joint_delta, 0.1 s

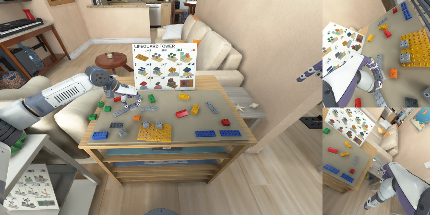R joints 46 73 10 119 84 -115 27, 391 -420 329, 0 0 -100, 100 0 0, 72, tips 15 -12 123, 15 105 124, 6 44 74, -10 40 66, -21 39 60. L joints 74 47 -72 95 89 -61 -18, 584 152 85, 1 1 -100, -49 87 1, 28, tips 15 -26 124, 23 -68 125, 6 -69 125, -10 -42 58, -22 -41 53. Torso joints 608. Base. Head 0 45. Camera 131 0 522, 71 0 -71, 0 -100 0

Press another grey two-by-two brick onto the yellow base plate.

R505502495499501500500499t500500500i500500500m500500501r500500500l500500500 L492514497586546482438485t501493499i500504499m500503499r500500500l500500500 T499 B500500500
